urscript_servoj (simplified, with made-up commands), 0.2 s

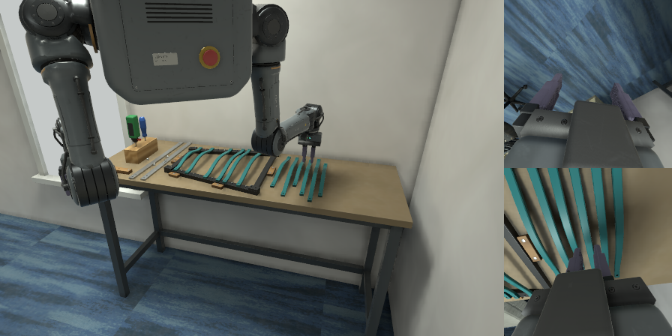R joints 2 2 55 94 -1 -96 -15, 280 -577 88, 0 0 -100, -62 -79 0, 23. L joints -29 -5 9 128 4 -99 -14, 259 294 133, 0 0 -100, 0 -100 0, 94. Torso joints 584. Base. Camera -804 135 641, 84 -34 -42, -38 -93 0
right: servoj([0.0304, 0.0314, 0.9527, 1.6333, -0.0198, -1.6753, -0.2665])
right: rq_move(191)
left: servoj([-0.5017, -0.0807, 0.1646, 2.2361, 0.0621, -1.7289, -0.2441])
left: rq_move(0)
set_torso([0.584])
set_base([0.000, 0.000, 0.0000])

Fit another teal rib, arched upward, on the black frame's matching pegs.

right: servoj([0.0078, 0.0020, 1.0828, 1.6752, -0.0531, -1.6801, -0.3626])
left: servoj([-0.5016, -0.0796, 0.1640, 2.2360, 0.0620, -1.7290, -0.2430])
